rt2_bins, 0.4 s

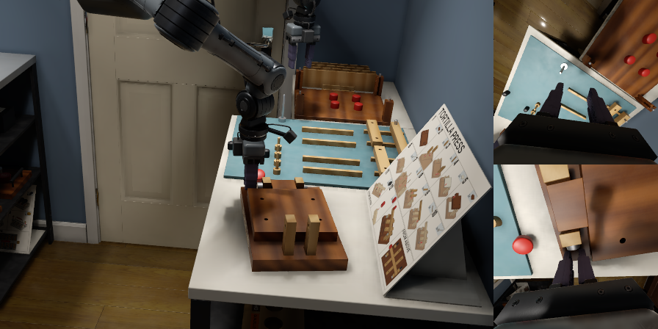R 392 -223 58, 1 0 -100, 34 -94 0, 14. L 399 329 201, 0 0 -100, 82 57 0, 46. Base. Camera 684 -1498 759, -21 87 -45, 96 26 5

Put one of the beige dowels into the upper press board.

0 133 149 165 128 129 123 217 128 128 128 128 128 128 130 128 128 128
